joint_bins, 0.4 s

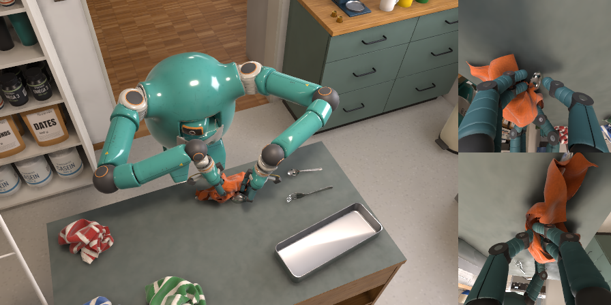R joints 100 51 -55 119 85 -85 -93, 444 -8 916, 12 32 -94, -99 0 -13, 0, tips 0 -6 146, 12 5 147, -12 3 146. L joints 117 63 -83 104 -65 70 40, 471 71 900, -13 -32 -94, 93 -38 -1, 24, tips 0 21 145, 12 -20 146, -12 -19 147. Torso joints 388. Base. Camera 1253 -253 2101, -62 21 -76, 33 95 -1

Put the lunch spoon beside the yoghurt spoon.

128 128 128 128 128 128 128 0 128 128 128 128 128 128 128 128 128 125 126 127 129 124 124 130 48 128 128 128 128 128 128 128 128 128 128 128 128 128
